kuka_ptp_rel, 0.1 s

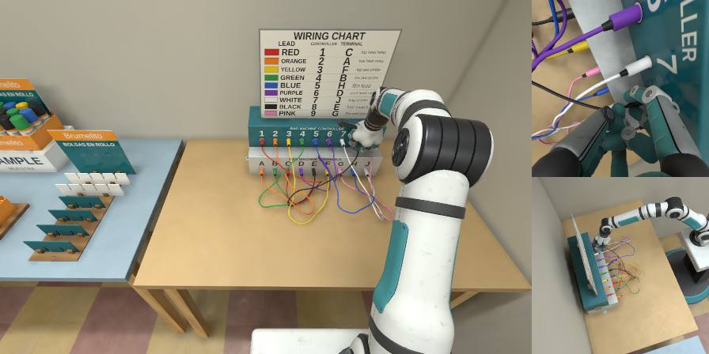R joints 14 38 75 5 51 57, 750 -161 971, 29 -1 -96, 26 -96 9, 23, tips 0 25 106, 21 -7 146, 12 18 146, 5 -11 125, 23 9 79. Torso joints 608. Base. Head 0 45. Camera 24 186 1557, 71 0 -71, 0 -100 0

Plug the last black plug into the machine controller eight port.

GRIP(30.9)
